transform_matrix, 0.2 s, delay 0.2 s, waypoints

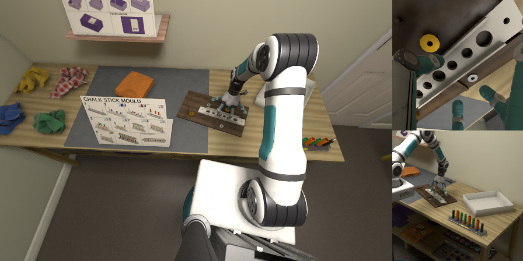R 550 128 78, -22 5 -97, -94 24 23, 70, tips 0 -43 147, 113 -37 129, 25 35 147, -25 35 147, -113 -36 129. Base. Head 12 64. Camera 4 200 895, 43 9 -90, 21 -98 0
matrix: -0.250 -0.943 -0.219 0.550 -0.968 0.244 0.054 0.128 0.002 0.225 -0.974 0.078; gripper: 0.070; thumb: 0.000 -0.043 0.147; index: 0.113 -0.037 0.129; middle: 0.025 0.035 0.147; ring: -0.025 0.035 0.147; little: -0.113 -0.036 0.129
base: 0.000 0.000 0.000
head: 0.208 1.118

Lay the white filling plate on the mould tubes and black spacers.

matrix: -0.171 -0.960 -0.223 0.553 -0.985 0.168 0.035 0.146 0.004 0.226 -0.974 0.070; index: 0.113 -0.037 0.130; middle: 0.025 0.034 0.147; little: -0.113 -0.037 0.129
head: 0.207 1.118
